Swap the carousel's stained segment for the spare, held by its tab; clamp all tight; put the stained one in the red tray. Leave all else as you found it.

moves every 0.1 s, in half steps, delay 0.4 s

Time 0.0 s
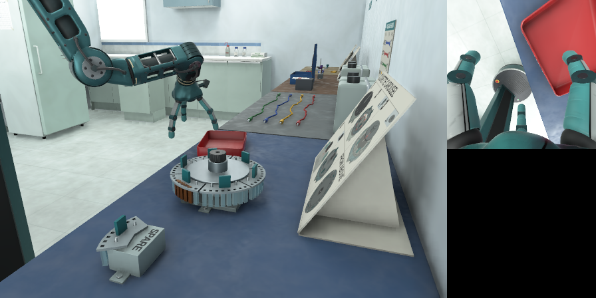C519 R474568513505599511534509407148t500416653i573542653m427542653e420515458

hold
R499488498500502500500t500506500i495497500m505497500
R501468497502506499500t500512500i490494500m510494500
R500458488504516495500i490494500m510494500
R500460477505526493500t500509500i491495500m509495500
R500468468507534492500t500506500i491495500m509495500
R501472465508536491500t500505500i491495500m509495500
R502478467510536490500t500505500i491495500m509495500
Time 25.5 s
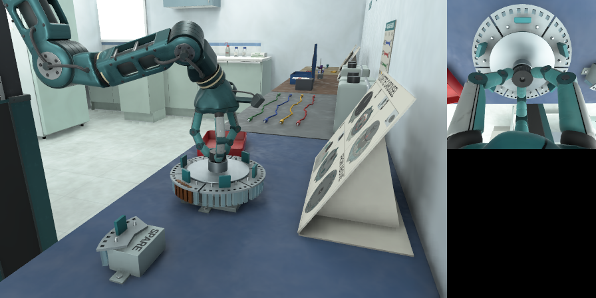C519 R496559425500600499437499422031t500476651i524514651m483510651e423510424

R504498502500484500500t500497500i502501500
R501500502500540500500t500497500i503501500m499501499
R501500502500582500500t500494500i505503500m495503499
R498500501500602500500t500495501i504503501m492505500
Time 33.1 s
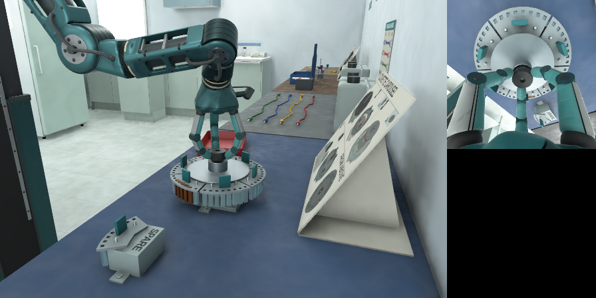C519 R497558424500600500501500400037t500473652i524514652m478513650e431506421

R500500500499606498500t500504500
R500498500499606498500t500505500m504498500
R501498502499586498500t500499500m504498500
R501500502499548498500
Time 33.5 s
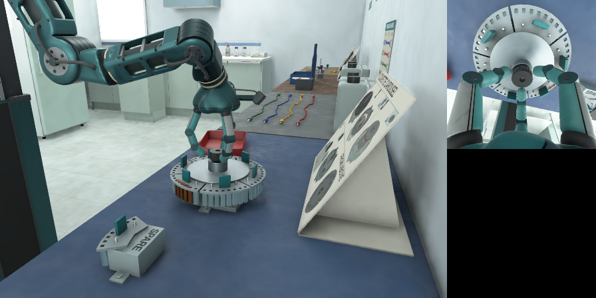C519 R497559424499600500432499427045t500471652i528516652m473515652e420511425

R500500500500520500500m504498500
R499500498500510500500m504498500
R500500500500482500500m504498500
R498500501500436500500t500503499i496498499m504498498
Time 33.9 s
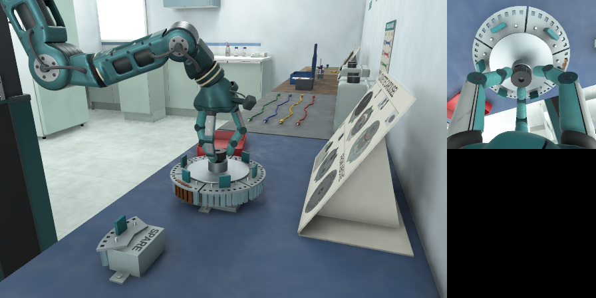C519 R497558424500600500401500484040t500473653i528516652m478513652e415513428

R499500498500400500500t500512496i484491494m515492492
R501500497500386500500t500522491i472484486m526485483
R502500496502384499500t500528486i468481479m533481475
R503498498502386499500i469482480m532482476
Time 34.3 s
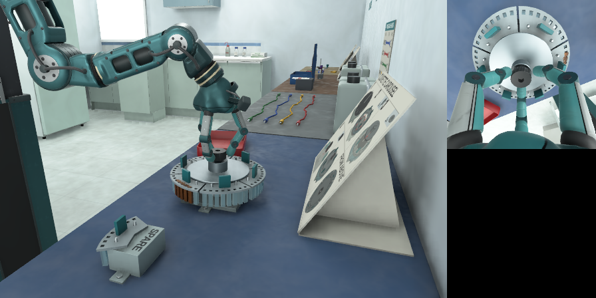C519 R497558425500600500402500479039t500471652i528516652m480511653e415513428

R504498500502386499500t500514494i484491492m517490490
R505498501501386502500t500499500i501500500m499500500
R505498504501410502500i501501500m498501500
Rt500498500i502501500m498501500
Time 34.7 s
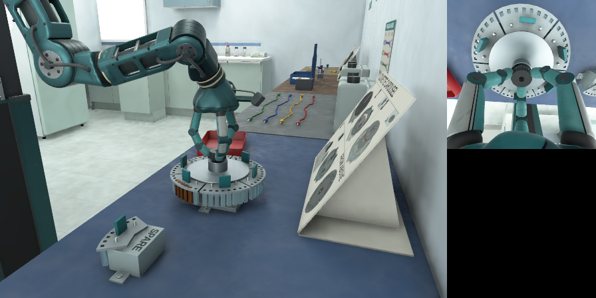C519 R496559424500600499445500416030t500475651i522513651m484510651e424509423

R502498503503512501500t500498500i501501500m499501500
R501498502500564500500t500496500i502501500
R498500501500594500500t500496501i504502501m493504500
R498500501500606500500t500496501i503502501m492505500
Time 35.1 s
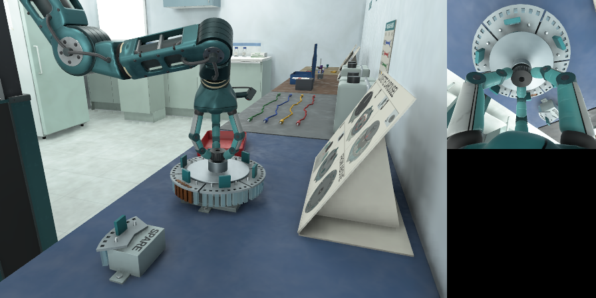C519 R497558424500600499510499401035t500474651i524514651m480511652e434504421

R500500500500606500500t500503501i498499502m498501501
R499500503500608500500i497498501m499501501
R499500503499606498500t500505500m499500500
R498500501499606498500t500505500i495497500
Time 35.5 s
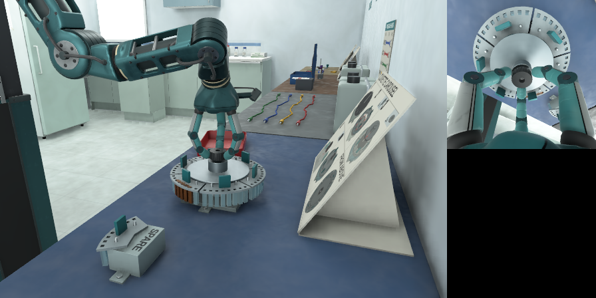C519 R497558424500600500464500407043t500469652i527515651m476514652e425509423

R500500500499584498500t500505500i495497500
R500500500499542498500t500501500i495497500
R500500500500512500500t500506497i493496497m506497498
Rt500517493i480488489m520488492
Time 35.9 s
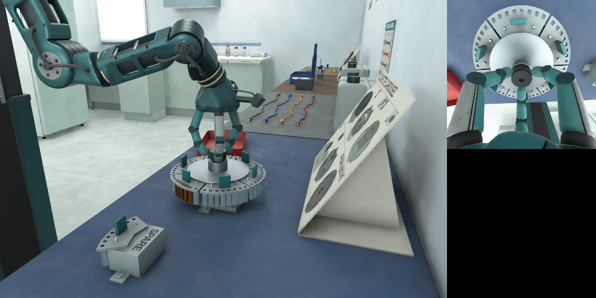C519 R497558424499600500410499457041t500473653i525514653m473516653e416512427

Rt500523489i473485483m527485486
R497500502500478500500t500520491i476486486m519489491
R497500502500442500500t500520490i475485485m518489490
R497500502500412500500t500522489i474484483m520489489
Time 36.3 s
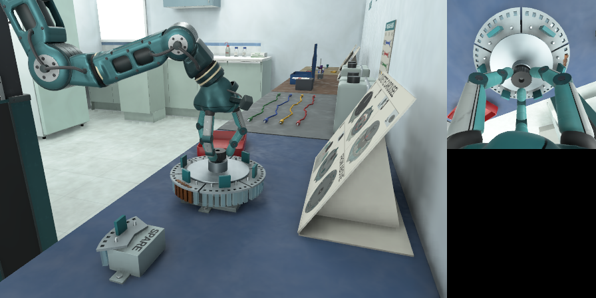C519 R497558424500600500401500485037t500475652i522512653m474515651e415513428

R497500502501394502500t500525487i470482480m523487487
R497500502501386502500t500527485i468481477m526485484
R497498502501386502500t500528484i466480475m527484482
R497498502503386501500t500515494i481489490m515492493
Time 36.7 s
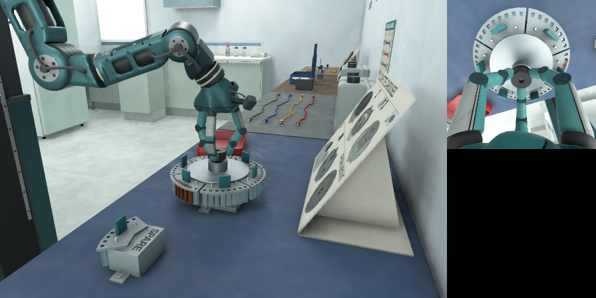C519 R497558424500600500408500460031t500476652i521512652m480512650e417512426

R497498502503386501500t500499500i500500501m500500501
R498498504503412501500i501500500m499500500
R498498504501458502500t500498500i501501500m499501500
R499500503499516503500t500498500i501500499m499501499
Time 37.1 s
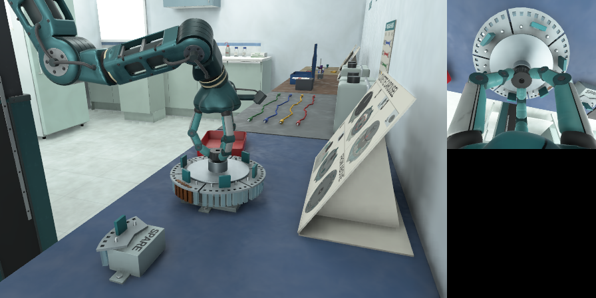C519 R497558424500600499463499407030t500477651i521512652m480512649e428507422

R501500502498566501500t500497500i500500499m498501500
R500500500500596500500t500493500i505503499m493504501
R497500499499606498500i506503500m491505502
R497500499499610498500t500504500i501500500m500500502
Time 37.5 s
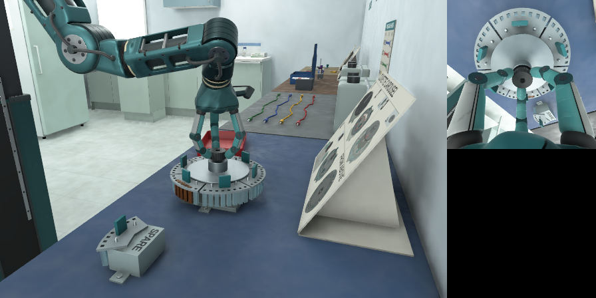C519 R497558424500600500511500401036t500475652i524514653m478513650e433504421

R500500500499608498500t500504501i501500501m501499502
R500500500501608497500
R502500499499606498500t500499500i501501500m504498500
R501500502499586498500m505497500
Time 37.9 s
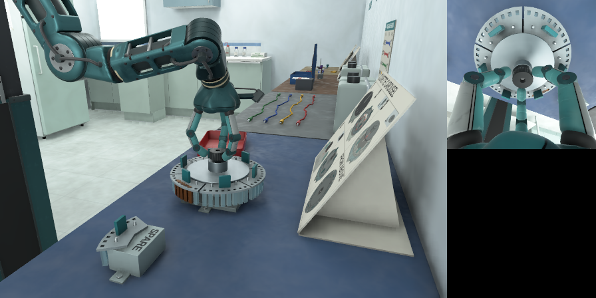C519 R497558424499600499448499415048t500468652i528516652m471517651e422510424

R501498502499548498500
R500500500499520498500m505497500
R499500498500510500500m505497500
R500500500500482500500m505497500
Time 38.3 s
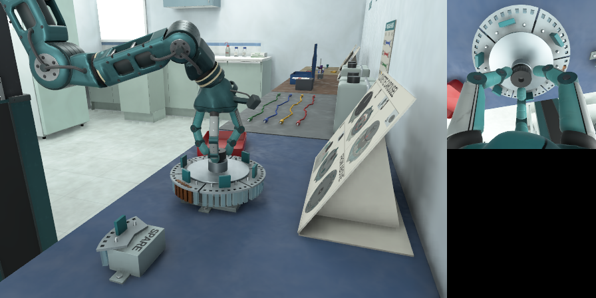C519 R497558424499600500403499474043t500472653i528516653m475514653e415513428

R500500500500436500500t500505498i494496498m506496497
R499500498500400500500t500515494i481489492m518490489
R501500497500386500500t500525488i470482483m529483479
R502498496500384500500t500528486i468482480m533481475
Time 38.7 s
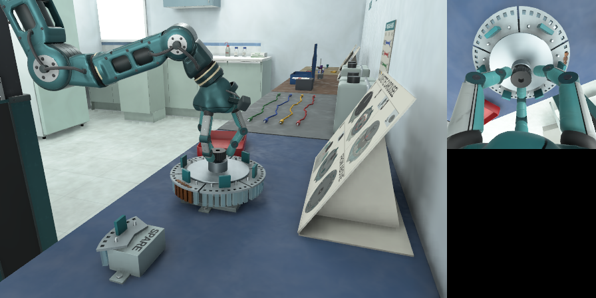C519 R497558424500600500401500489040t500471652i529516652m480512653e415513428

R503498498503384501500
R504498500503386501500t500514494i484491492m517490490
R505496501502386499500t500499500i500500501m499500500
R505496504502412499500i501501500m499501500
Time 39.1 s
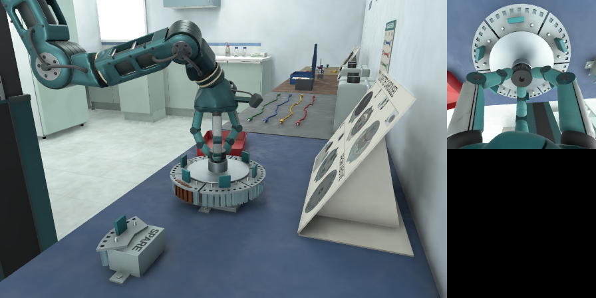C519 R496559424500600499430499429031t500475651i523513650m483510651e421510424

Rt500498500i502501500m499501500
R502498503501512502500t500498500m499500500
R501500502501562502500t500497500i502501500m500500499
R500500500500594500500t500497500i502501500m499500499
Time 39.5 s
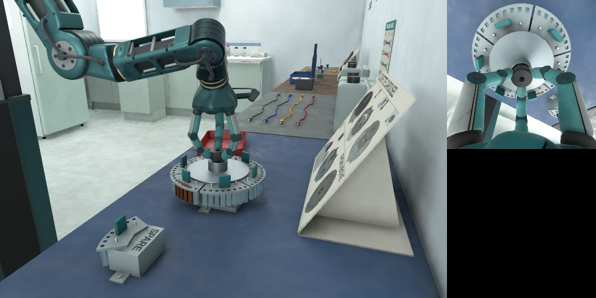C519 R496558424501600500501500400033t500474651i524514651m482511652e433504421

R498500501500606500500i501501500
R498500501500608500500t500502502i499499502m499501501
R499500503500606500500t500502501m498501501
R499500503499606498500t500503501
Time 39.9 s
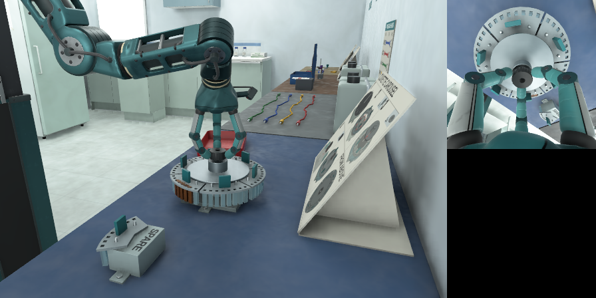C519 R497558424500600500483500402039t500472651i526515651m479512652e428507422

R500500500499606498500t500505500i496498500
R500500500499584498500i495497500
R500500500499544498500t500500499
Rt500499499i498499500
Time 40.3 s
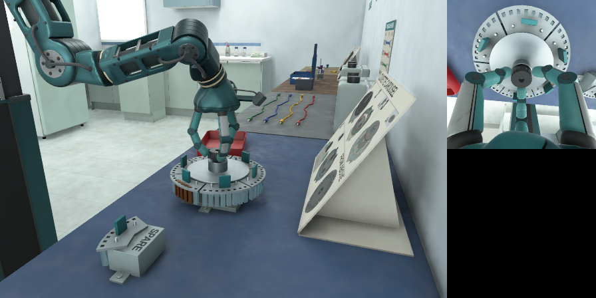C519 R497558424499600500419500441039t500472652i526515653m477513652e418512426

R498500501t500512495i486492493m513492494
Rt500522491i476486486m524486487
R499500503501478502500t500516494i483490491m516491492
R498500501501442502500t500517493i480489489m518490491
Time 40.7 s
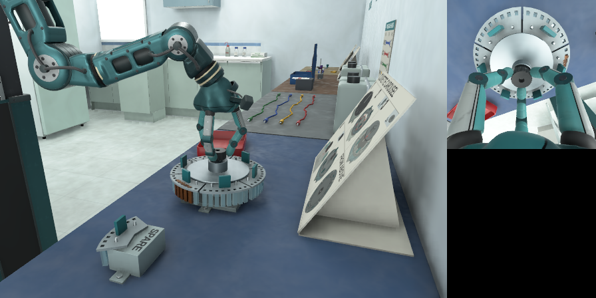C519 R497558424501600500401501485037t500473653i523513653m477513652e414513428

R498500501500412500500t500520491i477486486m521488488
R498500501500394500500t500523490i473484484m524486486
R498500501501388502500t500526488i470483481m527485483
R498500501501388502500t500528485i467481477m530483480
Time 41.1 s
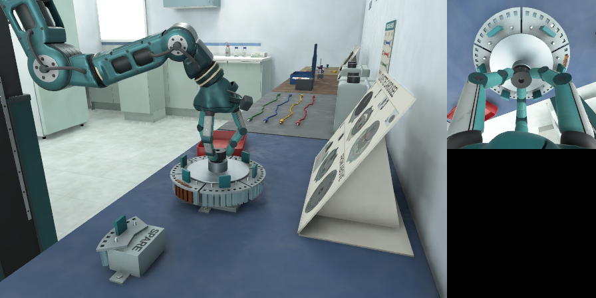C519 R497558424500600500403500475031t500476652i521512652m480511651e416513427

R499498503501388502500t500515494i482490491m516491492
R499498503500388500500t500499500i500500501m500500501
R499498503500412500500t500498500i501500500m499500500
R499500503501458502500t500498500i501501500m499501500
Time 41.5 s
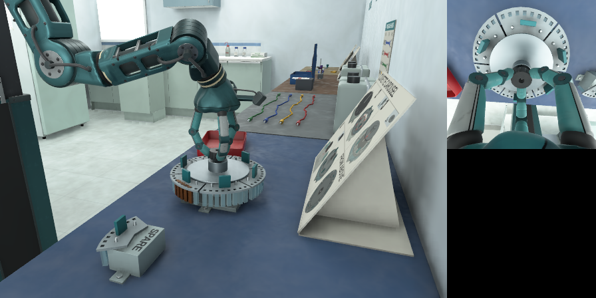C519 R497558424500600500446500416030t500476652i521512652m481511651e425509423

R499500503501514502500t500498500i501501499m499501499
R501500502498566501500t500497500i501501499m498501499
R500500500498598501500t500494500i505503499m494503500
R497500499500608500500i506503500m493504501
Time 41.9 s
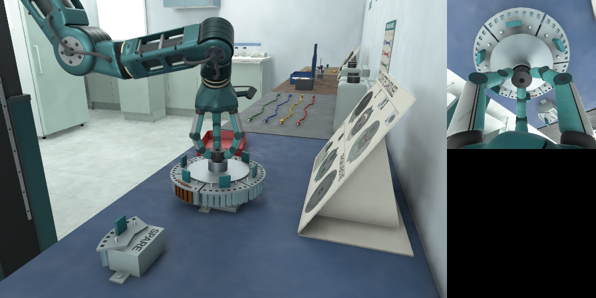C519 R497558424501600500511500401035t500475652i523513653m479512652e434504421

R497500499499608498500t500504500i501501500m497502501
R500500500499606498500t500504501i501501501m498501501
R502500499499606498500
R500500500499606498500t500504500
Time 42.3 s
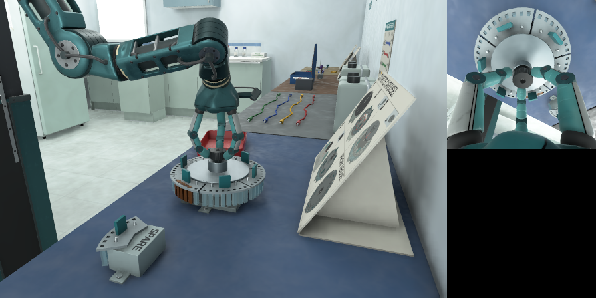C519 R497558425499600500464500407043t500470652i526515652m475514651e425509423

R501500502499586498500t500507497i491495497m509495497
R501498502499548498500t500517492i478487490m521488490
R499498498499520498500t500526486i467481481m532481481
R496500498500508500500t500528485i468482479m528484482
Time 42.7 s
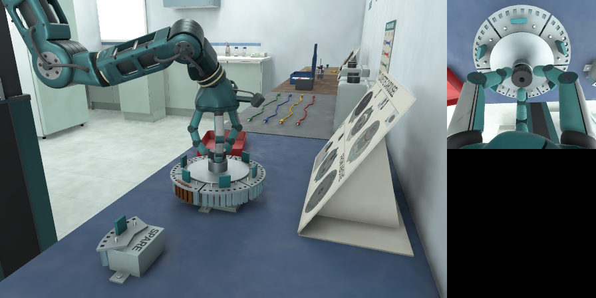C519 R497558424499600500410500457045t500473653i529516653m472516652e416512427

R496498498500482500500m525486484
R496498498498436501500m524486485
R498498497498400501500
R498498497501386502500
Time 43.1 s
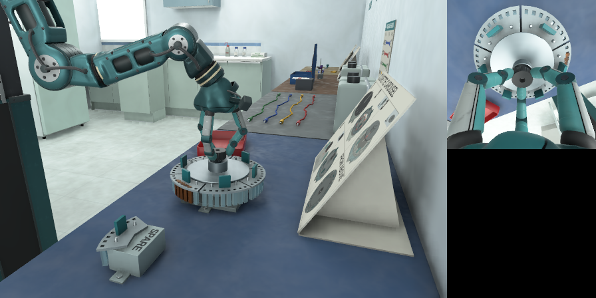C519 R497558425501600500401501489031t500476651i523513651m482510648e414513429

R498498497503384501500
R501498497503384501500
R502498499502384499500t500514494i483490492m513493494
R502498499502384499500t500499500i499500500m501500500
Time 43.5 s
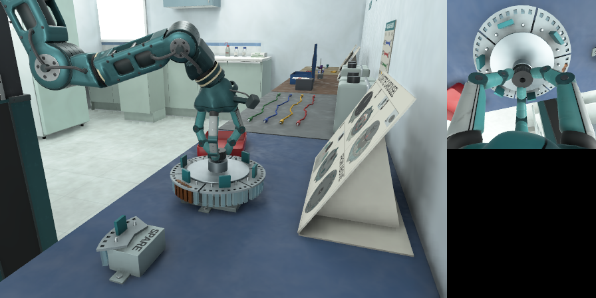C519 R497558425500600499417499445030t500477651i523513651m482510648e419511426

R503496501503410501500i501500500m499500500
Rt500498500i501501500m499501500
R504498502501512502500t500499500i501501500m499501500
R501498502500564500500t500498500i502501500m499501500
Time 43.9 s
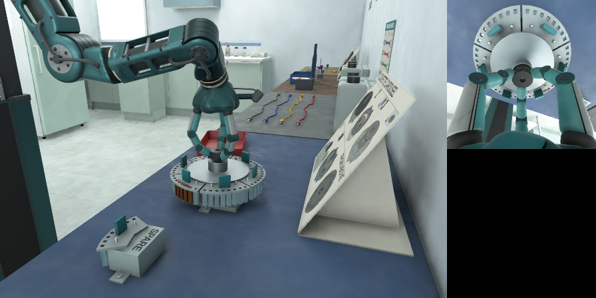C519 R496558424501600499482499402031t500476651i523513651m482510649e430506422

R498500501502594499500t500497500m499501500
R498500501502604499500i501500500m499501499
R498500501500606500500t500503501i498499501m495503503
R499500503500606500500t500503501m495503503
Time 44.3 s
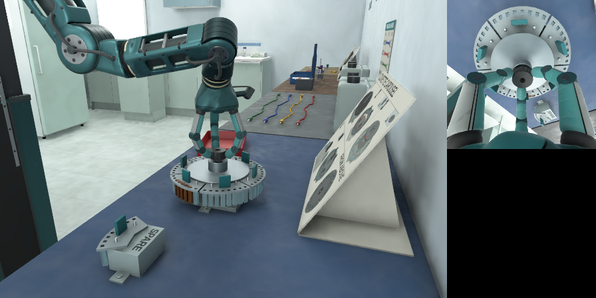C519 R497558424500600499499499400037t500474652i525515651m479512650e431505422

R499500503499606498500t500503501m495503503
R500500500499606498500t500499500i497498500
R500500500499584498500i496498500
R500500500499544498500i496498500
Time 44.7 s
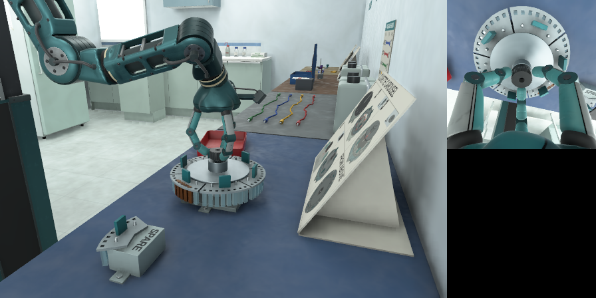C519 R497558424499600500432500427040t500473652i526515652m476514651e420511425

Rt500507498i494497498m507496498
R498500501500500500500t500518493i482489490m520488491
Rt500519492i480488489m522487490
R498500501501478502500t500516494i482490491m514492494
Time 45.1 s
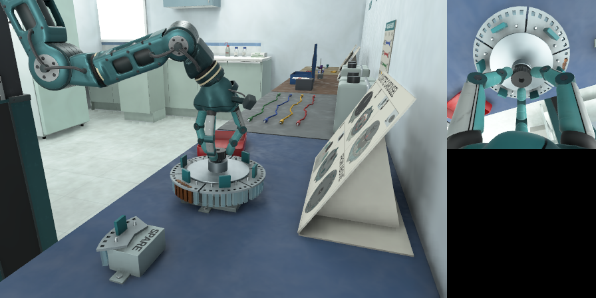C519 R497558424500600500401500483041t500472653i523513653m472516653e415513428

R498500501501442502500t500518492i479488488m516491492
R498500501500412500500t500521490i476486486m519489490
R498500501500396500500t500522489i474485484m520489488
R499500503501388502500t500525487i471483481m523487486
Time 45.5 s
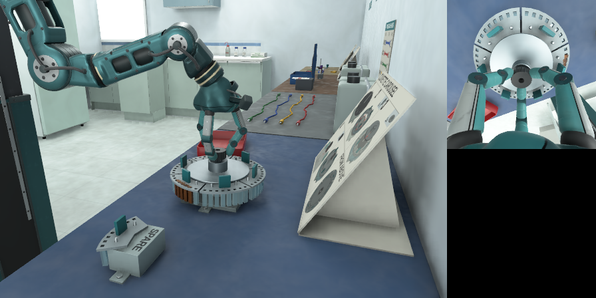C519 R497558424500600500401500484032t500475652i521512652m480512650e415513428

R501500502501386502500t500527485i468481478m526485483
R501498502501386502500t500514494i482489491m514492493
R499498503500386500500t500499500i499500500m500500501
R500498504503414501500t500498500i501500500m499500500
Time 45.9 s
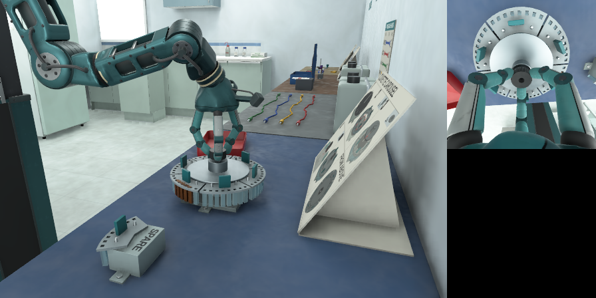C519 R497558424500600499430500429032t500475652i522512652m480511650e422510424

R500498504501460502500t500498500i501501500m499501500
R499500503500516500500t500497500i501500499m499501499
R500500500498566501500t500497500i501501499m499501499
R500500500498596501500t500494501i504502500m495503501
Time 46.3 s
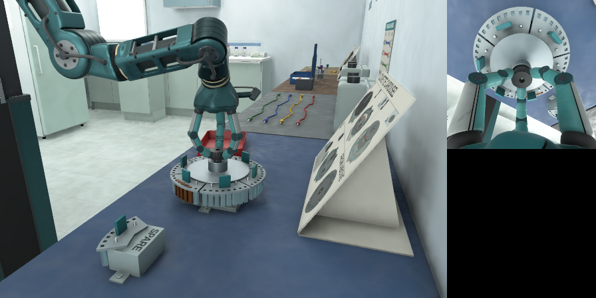C519 R497558424501600500502500400034t500475652i523513652m479512651e433504421

R499500498500606500500i505503501m494503502
R499500498499608498500t500503501i502501501m500500502
R500500500499608498500t500504500m502499501
R499500503499606498500t500505500i499500500
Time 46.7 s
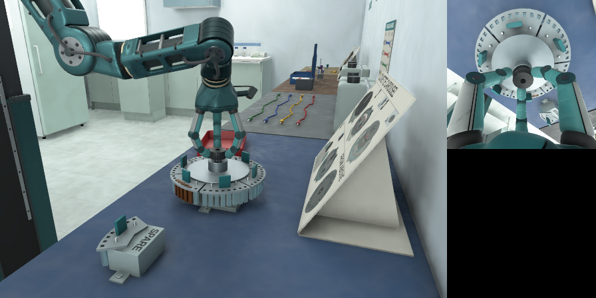C519 R497558425500600500483500402040t500472652i525515652m477513650e428507422

R498502501499606498500t500505500m504498500
R500500500499584498500t500505500m504498500
R500500500499548498500t500500499m504498500
R499500498500520500500t500499499m504498500
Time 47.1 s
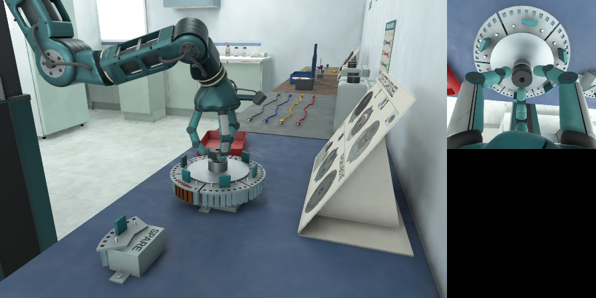C519 R497558424499600500419500441043t500472652i528516653m475514652e418512426

R499500498500510500500m504498500
R499500498500484500500m504498500
R498500501498440501500t500504499i495497498m505497498
R500500500500408500500t500512495i484491493m515491492
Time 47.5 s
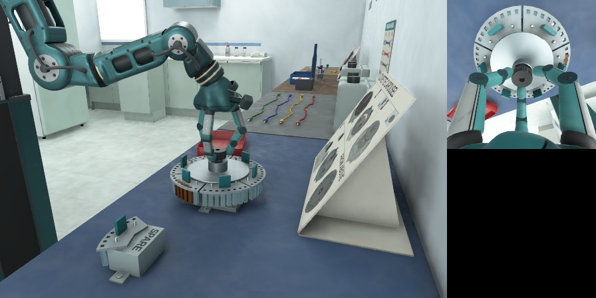C519 R497558425500600500401500487039t500474653i528516653m479512652e415513428

R502500499500396500500t500522491i474485487m524486485
R501498497502394499500t500528486i469482481m531482477
R502496499502392499500t500527486i468482480m532481476
R503494498503392501500
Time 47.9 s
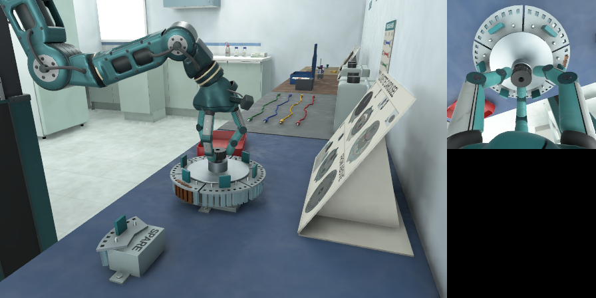C519 R497558425500600499407500463035t500473652i526515652m482511652e417512427

R504492500501392502500
R505492501500416500500m531482477
R505492504502456499500
R505492504502486499500
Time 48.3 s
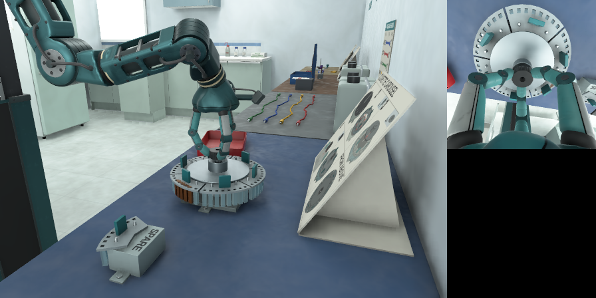C519 R496558424500600500457500410030t500476651i523513650m484509651e426508423

hold
hold
R506492506500504500500t500514494i483490492m517490490
R506492506500506500500t500499500i499500500m501500500
